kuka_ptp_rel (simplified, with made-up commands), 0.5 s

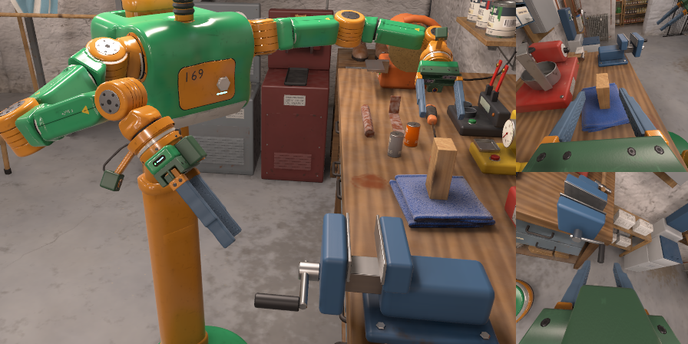R joints 61 60 -45 104 71 -68 -17, 501 -204 1060, 65 28 -70, 67 -65 35, 44. L joints 100 77 -113 42 -14 81 -94, 430 380 1075, 62 -65 -44, -73 -69 0, 64. Torso joints 837. Camera 958 -504 1435, -70 54 -46, 61 79 0

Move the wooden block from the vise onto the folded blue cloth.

R: PTP_REL {A1 -0.02, A2 0.05, A3 0.02, A4 0.08, A5 0.01, A6 0.00, A7 0.04}
L: PTP_REL {A1 1.12, A2 1.27, A3 0.08, A4 2.22, A5 -1.19, A6 -0.79, A7 0.81}
